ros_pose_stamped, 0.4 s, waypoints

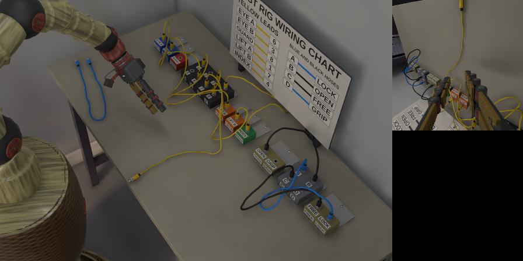R 466 278 159, 50 -42 -76, -38 68 -63, 33. Base. Camera 378 -916 1502, 11 62 -78, 99 -17 1
pose: {position: {x: 0.4663, y: 0.2780, z: 0.1594}, orientation: {x: -0.272, y: 0.897, z: -0.291, w: 0.193}}
gripper: {position: 0.0328}
base: {forward: 0.0000, left: 0.0000, turn_left: 0.000}

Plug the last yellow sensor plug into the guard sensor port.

pose: {position: {x: 0.4481, y: 0.2560, z: 0.1510}, orientation: {x: -0.044, y: 0.955, z: -0.238, w: 0.172}}
base: {forward: -0.0001, left: 0.0004, turn_left: 0.000}
